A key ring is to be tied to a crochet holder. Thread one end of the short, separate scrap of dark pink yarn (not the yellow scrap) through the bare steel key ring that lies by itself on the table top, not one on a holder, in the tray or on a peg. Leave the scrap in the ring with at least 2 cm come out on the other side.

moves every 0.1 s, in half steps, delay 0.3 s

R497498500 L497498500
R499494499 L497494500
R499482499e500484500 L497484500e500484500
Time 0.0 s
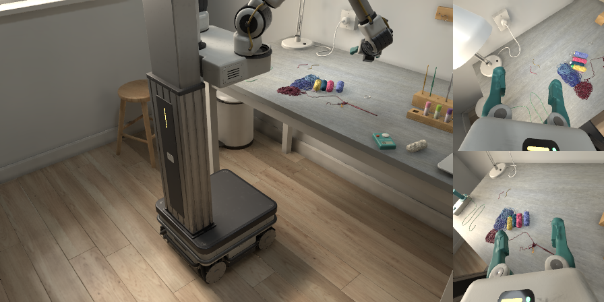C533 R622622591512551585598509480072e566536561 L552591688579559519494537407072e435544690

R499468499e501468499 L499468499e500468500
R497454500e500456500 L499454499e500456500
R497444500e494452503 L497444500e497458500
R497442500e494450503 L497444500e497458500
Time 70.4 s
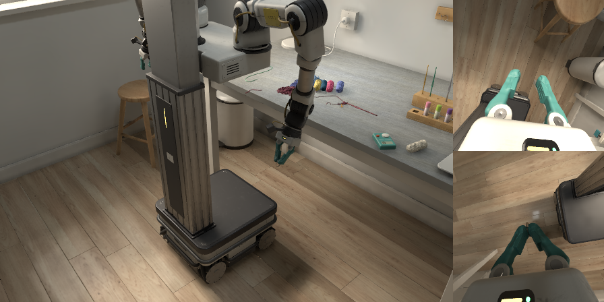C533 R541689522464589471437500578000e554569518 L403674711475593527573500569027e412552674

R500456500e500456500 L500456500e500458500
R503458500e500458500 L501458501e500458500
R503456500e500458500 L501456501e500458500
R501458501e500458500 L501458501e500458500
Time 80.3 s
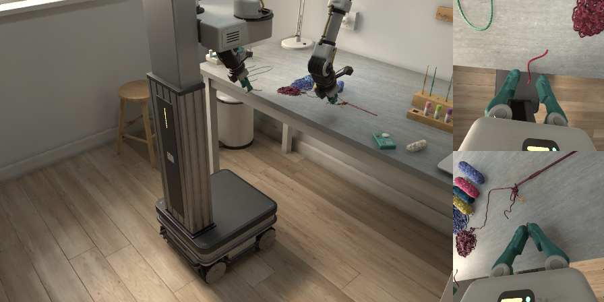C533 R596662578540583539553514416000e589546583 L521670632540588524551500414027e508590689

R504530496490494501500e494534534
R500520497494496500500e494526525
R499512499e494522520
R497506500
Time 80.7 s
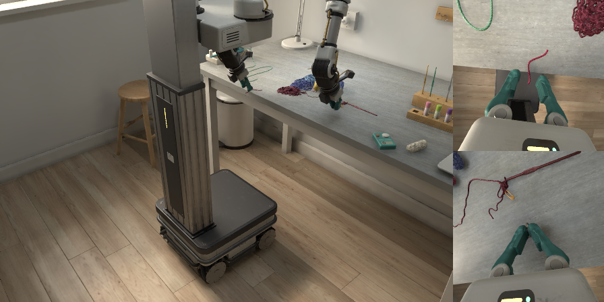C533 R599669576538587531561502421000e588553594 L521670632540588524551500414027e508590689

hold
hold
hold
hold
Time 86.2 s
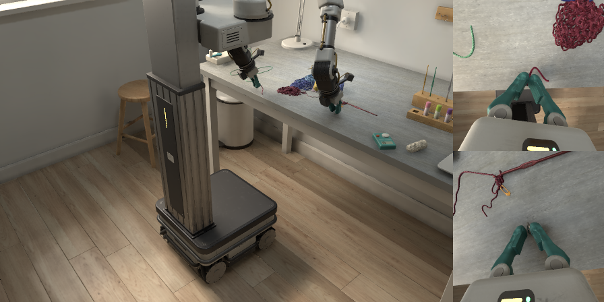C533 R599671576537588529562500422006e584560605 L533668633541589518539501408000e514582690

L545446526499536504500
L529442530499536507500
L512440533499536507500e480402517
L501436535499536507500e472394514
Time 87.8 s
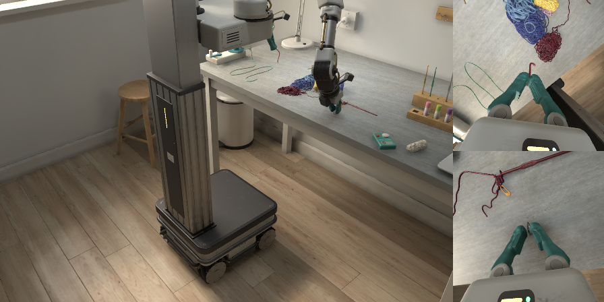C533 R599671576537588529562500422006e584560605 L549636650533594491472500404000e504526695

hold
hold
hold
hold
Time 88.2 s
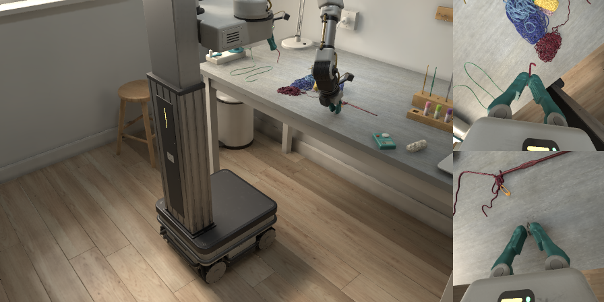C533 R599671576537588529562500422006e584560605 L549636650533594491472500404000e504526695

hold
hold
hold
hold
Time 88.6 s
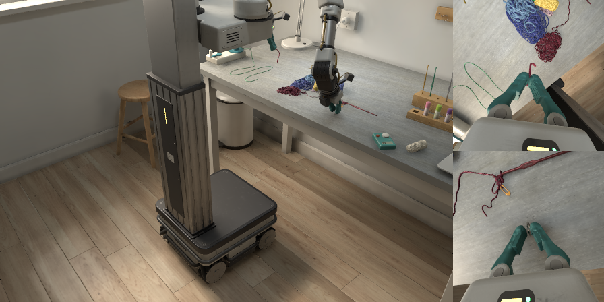C533 R599671576537588529562500422006e584560605 L549636650533594491472500404000e504526695

hold
hold
hold
hold
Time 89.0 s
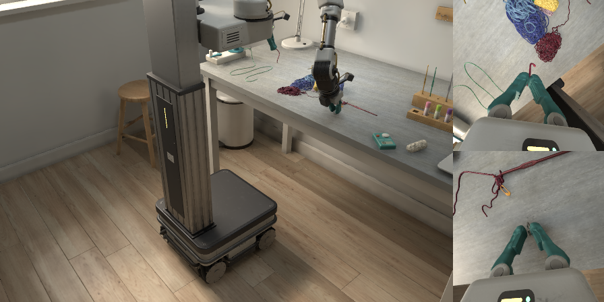C533 R599671576537588529562500422006e584560605 L549636650533594491472500404000e504526695

hold
hold
R499498499500500500494
hold
hold
R499498501
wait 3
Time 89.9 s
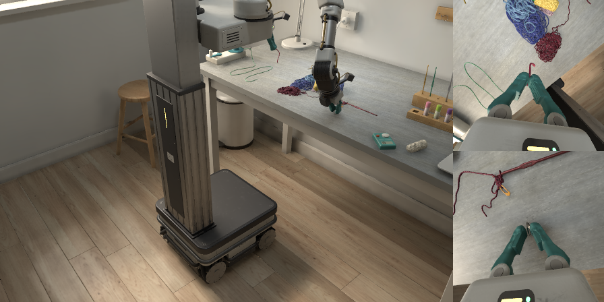C533 R599671575537588529562500422004e584560605 L549636650533594491472500404000e504526695

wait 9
R497488500
R496478501 L499498501
R493470510506502503500 L500500503
R486468520514504509500
R476474532522506514500 L501502501
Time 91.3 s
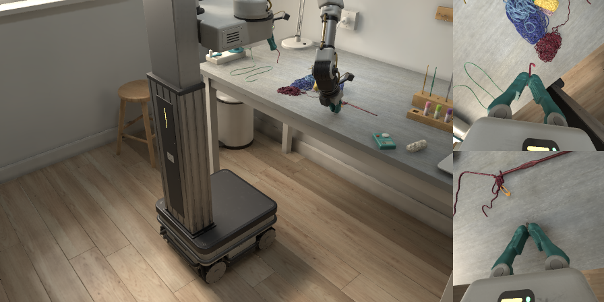C533 R599670576537588529562500422001e584560605 L549636650533594491472500404000e504526695

R468482542529506519500 L503500503
R466486548534508520500 L503500503
R463486550535508522500 L500500503
R463488550535508522500 L500502503
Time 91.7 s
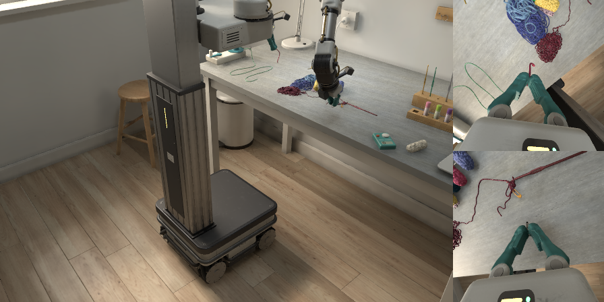C533 R596664579533588535560510420001e584554605 L550637650533594491472500404000e505527695

R464488549535508522500 L500502503
R464486549534508523500 L501502501
R463486550534508523500 L503500503
R464488549535508522500 L501500504
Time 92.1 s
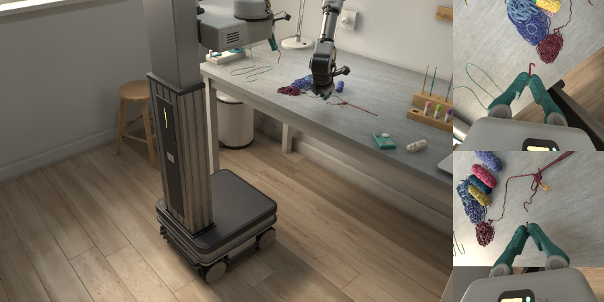C533 R590662589523581553552536422001e586552601 L550637651533594491472500404000e505527695

R464490552535510522500 L501500504
R457492565535510522500 L500502503
R451494576531508520500 L501502501
R447496583531508520500 L500502503
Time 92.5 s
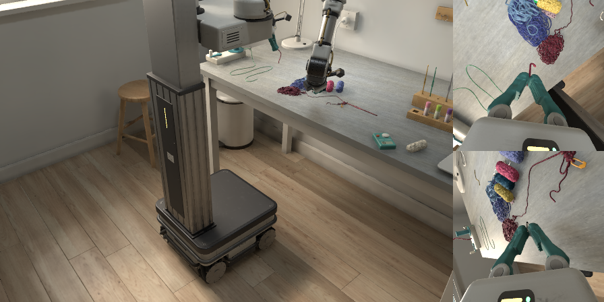C533 R583659599515570570540560431001e587553598 L551638652533594491472500404000e505527695

R448498587531508520500 L501500504
R450500586532508519500 L501500504
R448500584532508519500 L501500501
R448498584529508519500 L501502501
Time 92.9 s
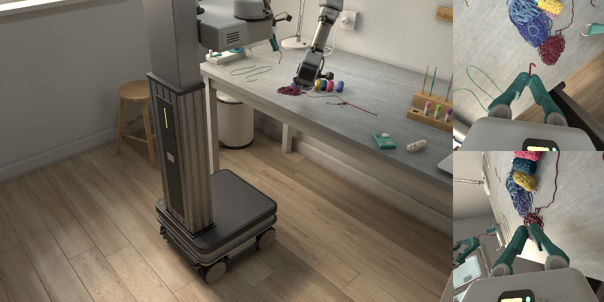C533 R574658614511555583525579444001e587558597 L552638652533594491472500404000e505528695

R448498584529508519500e492548500 L503502503
R454500576527506516500
R461500563522506514500 L501500501
R471498545517504512500
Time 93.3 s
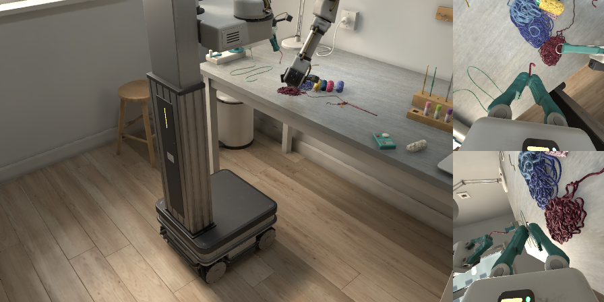C533 R564659631510537592511592462001e586567598 L552639653533594491472500404000e506528695

R478498529511502509500
R489498514
hold
hold
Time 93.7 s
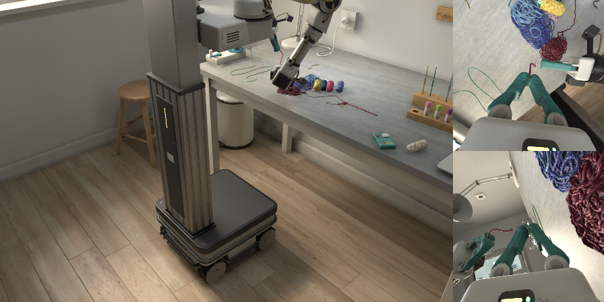C533 R556659644511523597499597477001e584576598 L553639653533594491472500404000e506528695

R497500500
hold
L499500501
hold
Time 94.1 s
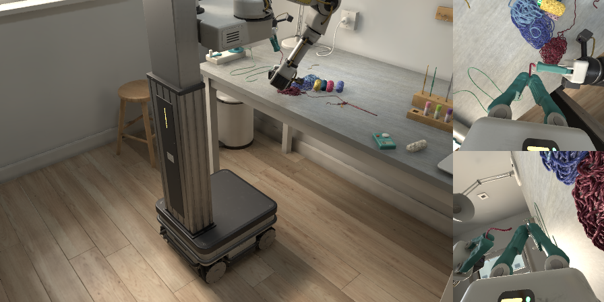C533 R555659646511521597498598479001e583577599 L553639653533594491472500404000e506528695

hold
L499498499
hold
hold
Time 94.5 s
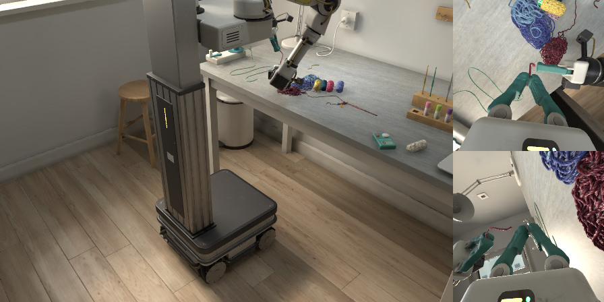C533 R555659647511521597498598479001e583577599 L553639654533594491472500404000e506528695

L497498497
hold
hold
L499498499
hold
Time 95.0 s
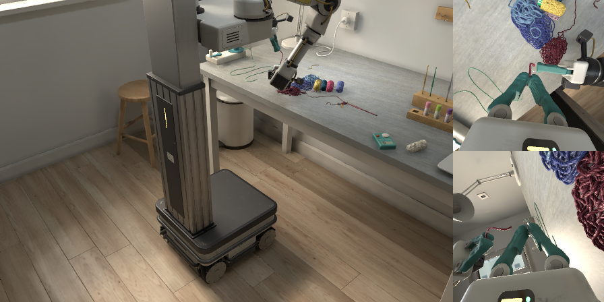C533 R555659646511521597498598479001e583577599 L553639653533594491472500404000e506528695

hold
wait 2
L493500504
L490502507
L489508508
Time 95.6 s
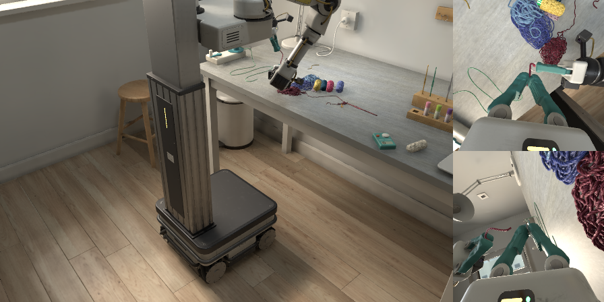C533 R555659646511521597498598479001e583577599 L553639653533594491472500404000e506528695

L489514506
L491518503
L493520499
L494522494
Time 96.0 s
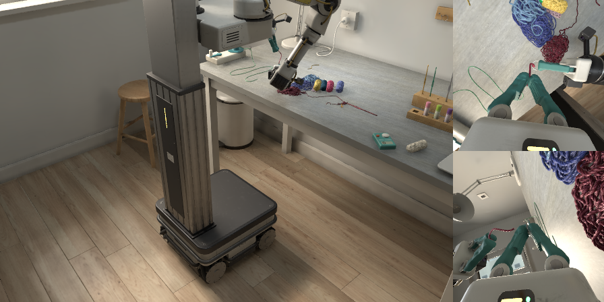C533 R555659646511521597498598479001e583577599 L552640655533594491472500404000e505529696

L494522494
L494520494
L496522493
L496522490
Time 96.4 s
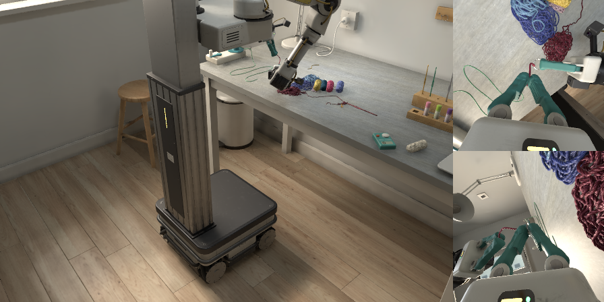C533 R555659647511521597498598479001e583577599 L551645654533594491472500404000e506534698

L494524489
L494524489499500496500
L496524487499500493500
L497520489499500493500
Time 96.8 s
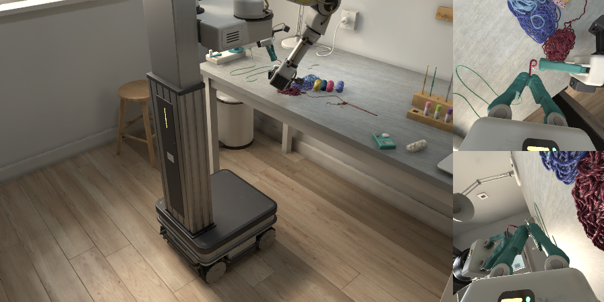C533 R555659647511521597498598479001e583577599 L550650653533594490472500404000e507539700

L497514491497500494500
L497506494
L497502497
hold
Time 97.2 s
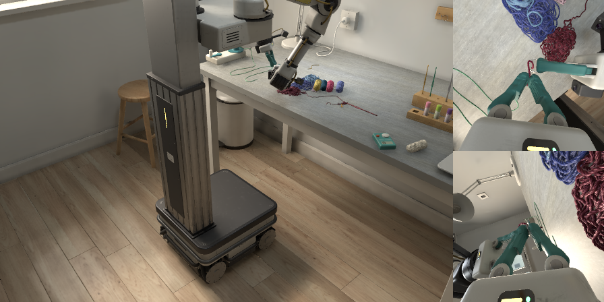C533 R555659647511521597498598479001e583577599 L550655650536593490472500404000e507547702

hold
hold
hold
hold
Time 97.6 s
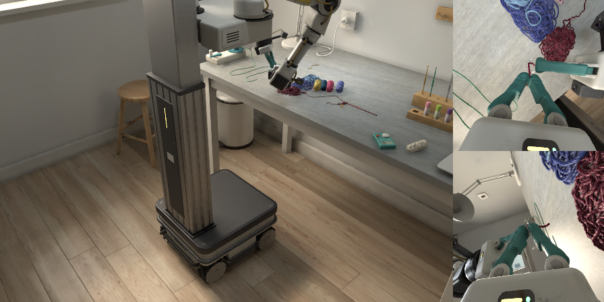C533 R555659646511521597498598479001e583577599 L550655650537592489472500404000e506550703

L499500501
L497500503
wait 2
L499498499
hold
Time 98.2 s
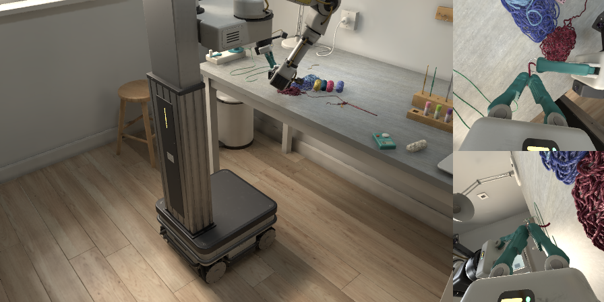C533 R555659647511521597498598479001e583577599 L549655650537592489472500404000e506550703

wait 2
R497506500494500500500 L497506500
R496514501489500500500 L494516500
R493522501482500501500 L493524501
R490526501477500503500 L490528501
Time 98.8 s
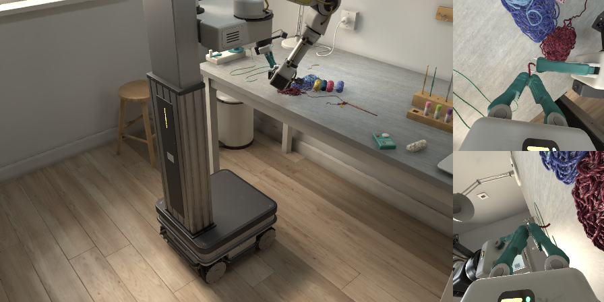C533 R555659646511521597498598479001e583577599 L550655650537592489472500404000e506550703

R484524504477500503500 L484526504
R479520507477500503500 L477524505
R474516508477500503500 L473520507
R476516507477500503500 L473522507
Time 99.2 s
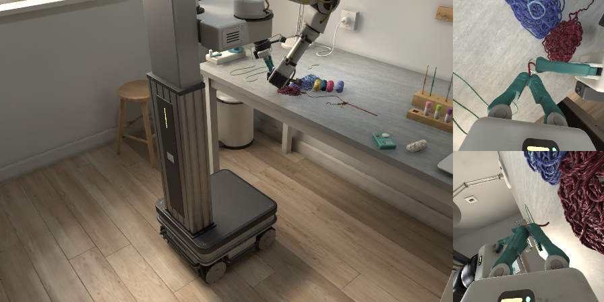C533 R554664647510534594497594466001e583576600 L548661651537592489472500404000e505554703

R476520507475500503500 L477524505
R480522505472500503500 L482528507
R484518504476500504500 L484524504
R490512501483500503500 L490518501
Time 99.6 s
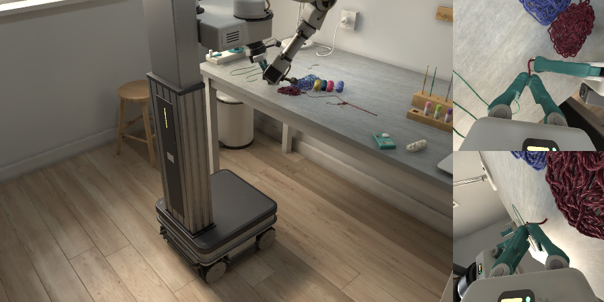C533 R549668649510548587495588452001e582574604 L543666652537592489472500404000e502559705

R494506500490500501500 L494508500
hold
hold
hold
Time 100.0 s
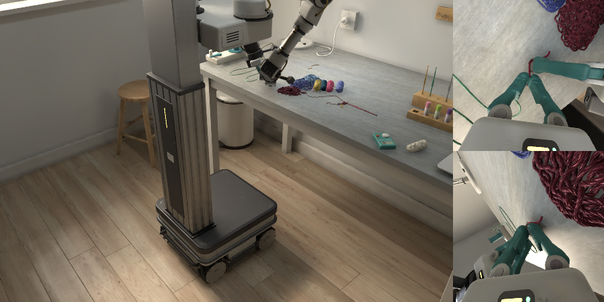C533 R546671650509561579493580440001e581572608 L541670653537592489472500404000e500564706

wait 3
R500500497
hold
hold
R500498500
hold
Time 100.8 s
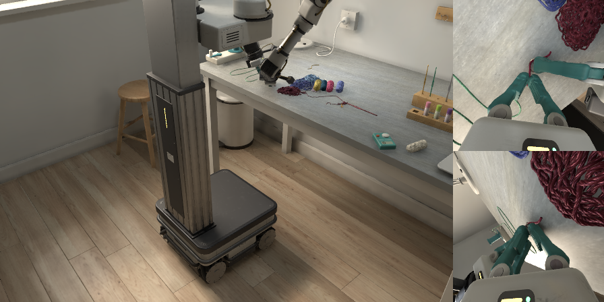C533 R546672649509561578493579439001e581572608 L541670653537592489472500404000e500564706

R499496499500500500510
R499494499500500500507
R499494499
R500494500
R499496499
hold
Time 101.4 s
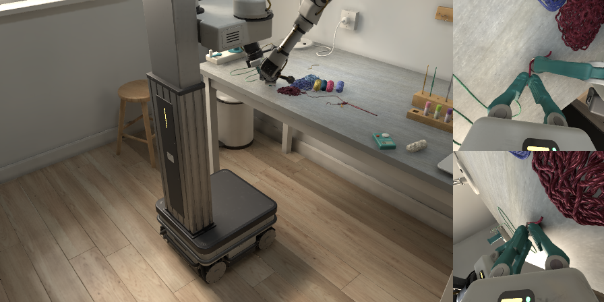C533 R546671649509562578493579439009e581571608 L541670653537592489472500404000e500564706

hold
R499498496
R497498491
R497498489
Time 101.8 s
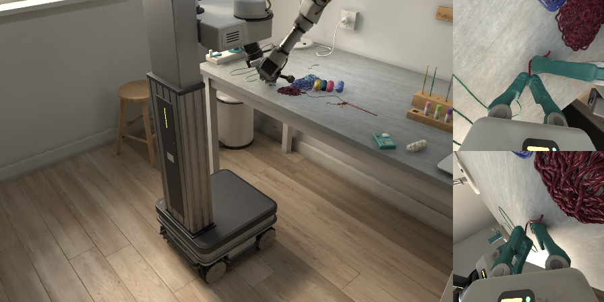C533 R546670649509562578493579439013e581571608 L541670653537592489472500404000e500564706

R499500487e504504490
R497500486
R496498484
R496498484
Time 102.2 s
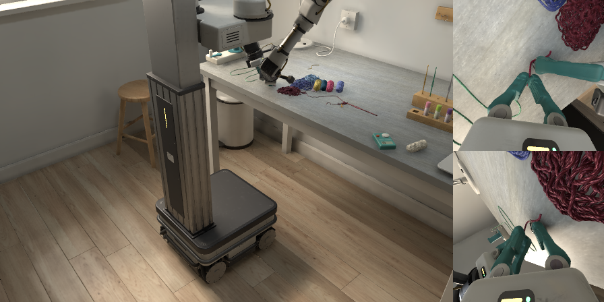C533 R546670648509562578493579439013e581571608 L541670653537592489472500404000e500564706

R499494479500500500503 L497502500
R500488472 L499506499
R506474466500500500509 L499510499
R512458469 L499512499
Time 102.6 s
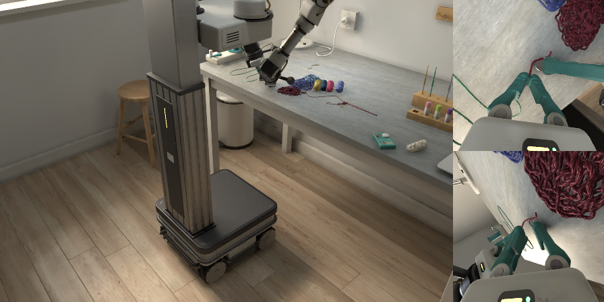C533 R546670645509562578493579439013e582571606 L541670653537592489472500404000e500564706

R522448471494496494506 L499510499500500500518
R526448475487488487500
R530450476483480483505e500408506
R531450478482478481500
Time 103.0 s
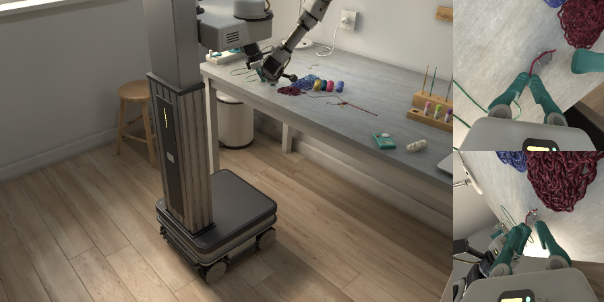C533 R548664638509562578493578438026e584567604 L541673653537592489472500404000e500566706

R531450475480480480505
R529452478482482481500
R524460482485484484500 L497492500
R519470487489488489500 L496480501
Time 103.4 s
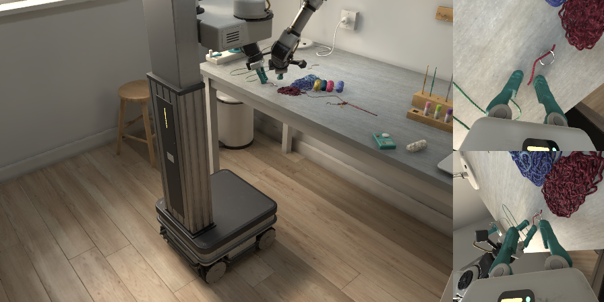C533 R554654633507570571511570430037e584549605 L541673653537592489472500404018e500567706

R511482492493492493500 L491464503500500500510
R503492494 L489450503
R500496497499498499503 L486440503500500500525
R499498499500500500503 L483432505
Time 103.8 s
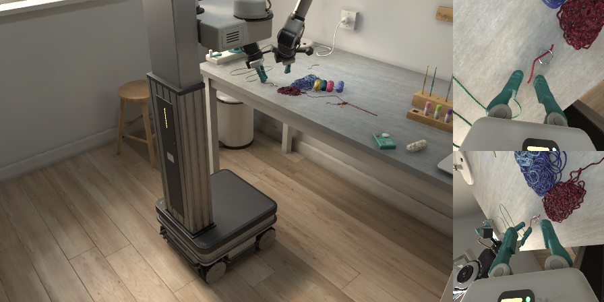C533 R559647630507576565525561425038e579534607 L540671653537592489472500404018e500565706

R500498500500500500503 L482436504500500500507
L486450503
L493470501
hold
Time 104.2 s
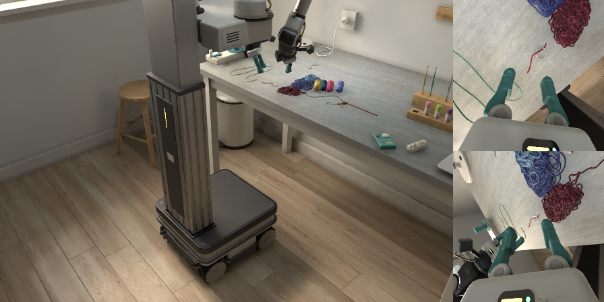C533 R559646630507576564526561425041e578532607 L537658654537592489472500404047e497555708

L499496499
hold
hold
hold
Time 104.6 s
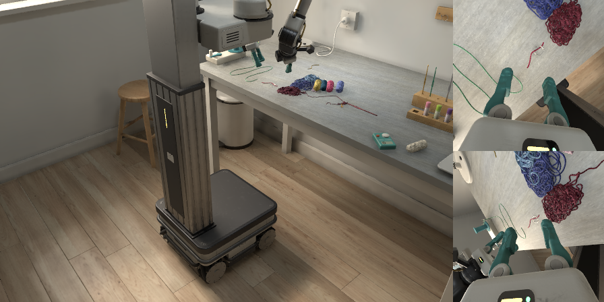C533 R559646630507577564526561425041e578532607 L536653655537592489472499404050e495547709

R514498483493504496500 L497498500
R533496468487506490500 L499498499500500500497
R551496452480508486500 L503502494500506500500
R561496443476512484500e489468491 L510508487500512500489
R569494436472514483500e486468491 L520514480500522500500
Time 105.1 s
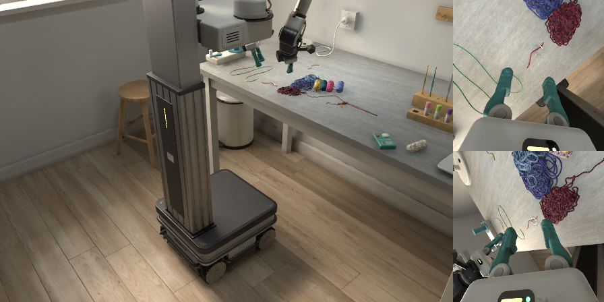C533 R561646628509578561526558423041e578531607 L536653655537592489472499404050e495547709

R571494433472514483500e484472496 L530520473499530499481
R570494434472514480500e484478504 L534524469499536499500
R569494436472514480500 L536524468500540497492
R566492439473514481500 L537524469500540497500
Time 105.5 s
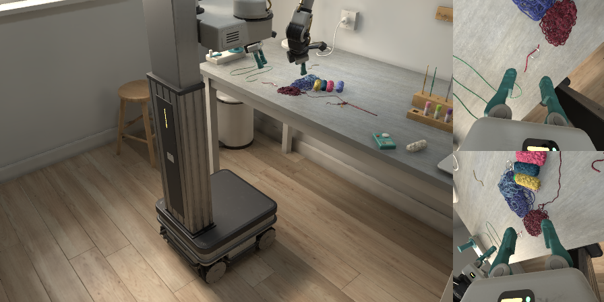C533 R574645616523585547525541412041e576525605 L539655652536592484461499408034e498548707

R561492443475512483500 L536526468499540499491
R547494454479510487500 L536526468499540499500
R533496468485506490500 L533526471500538497500
R517496483492504494500 L523528480501526499500
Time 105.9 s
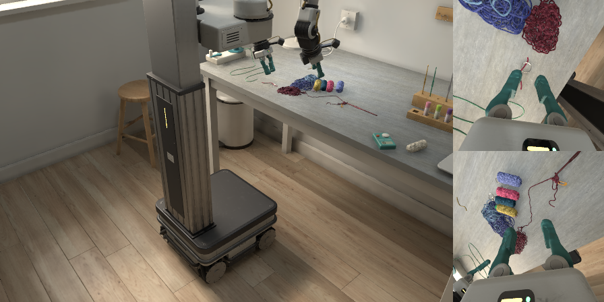C533 R588644604537588528520522405041e573522606 L547661646531592475438500422018e509549700

L511530489500512500500
R499498499 L501526496
L499518499
hold
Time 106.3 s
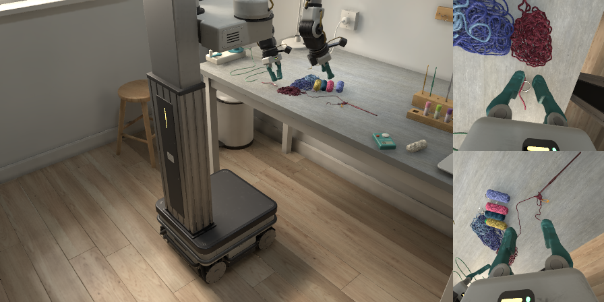C533 R594643598543588519518512402041e572522608 L553667641525591469422500437014e519551690

hold
hold
hold
hold
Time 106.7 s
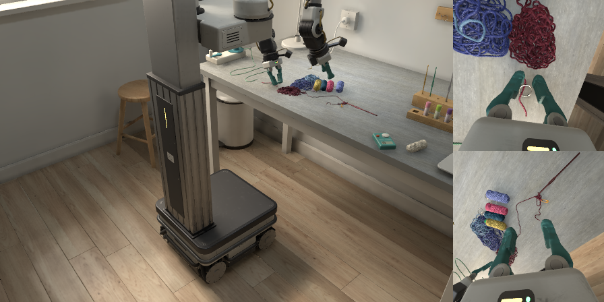C533 R594644598543588519518512402041e572522608 L553671640525591468422500438014e520555689

hold
hold
R497498500
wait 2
L499504501
L499508501
L499512501
L499510501
L497506503
L496502504
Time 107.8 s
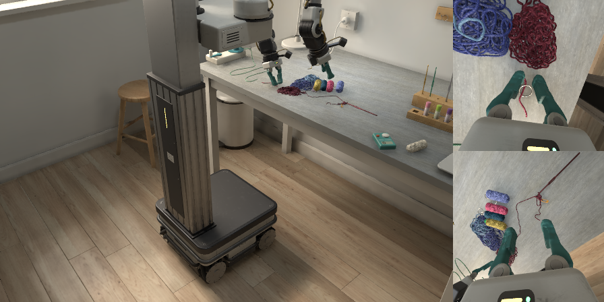C533 R594644598543588519518512402041e572522608 L553671640525591468422500437014e520556690

L494500506
R497498500 L493498504
L491498506
L493498507
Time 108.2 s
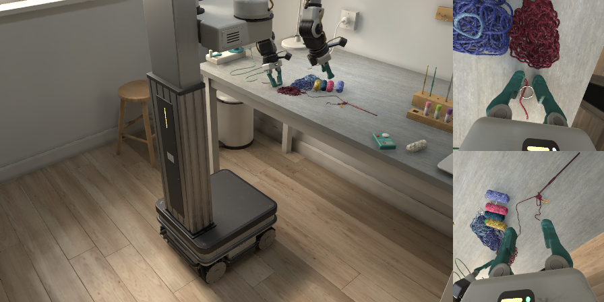C533 R594644598543588519518512402041e572522608 L553673641525591468422500437014e520557690

L494500506
L496500504
L497498503
L497498503
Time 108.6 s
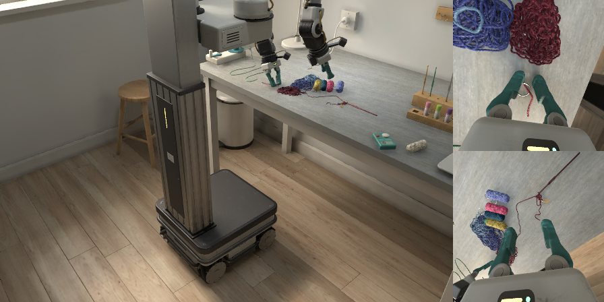C533 R594644598543588519518512402041e572522608 L552673642525591468422500437014e519557691

L497498500
hold
hold
hold
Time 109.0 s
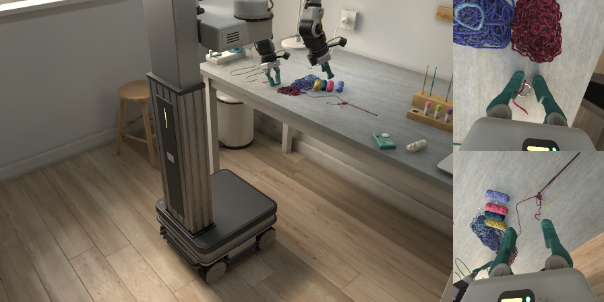C533 R594644598543588519518512402041e572522608 L552673643525591468422500437014e518557692

hold
hold
hold
L499498499
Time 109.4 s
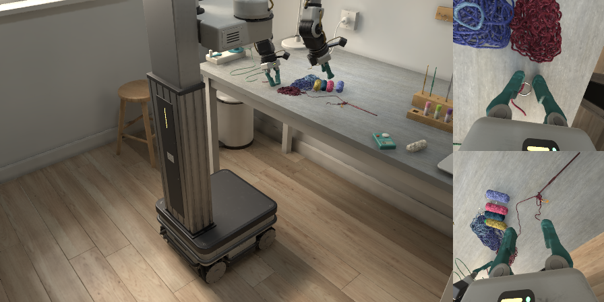C533 R594644598543588519518512402041e572522608 L552673643525591468422500437014e518557692

L500496497500500500506
L501492496
L501486496500500500521
L497480500
L494474506500500500511
